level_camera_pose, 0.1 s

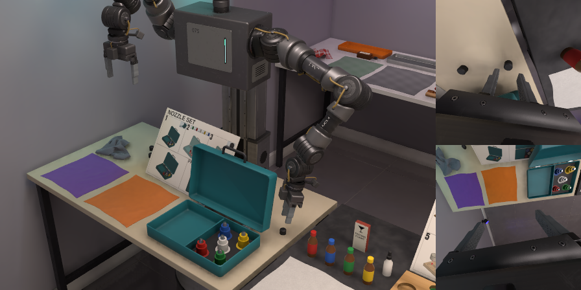R -342 678 1782, 0 100 0, 81 0 -59, 110. L 227 1156 1613, -17 98 -3, 15 -1 -99, 38. Base. Camera 1230, -1 47 88, 100 2 0
R414670695500600500581500441110 L557789653483598497515499401038 B500500500

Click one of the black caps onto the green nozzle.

L556793653483598497515500401038
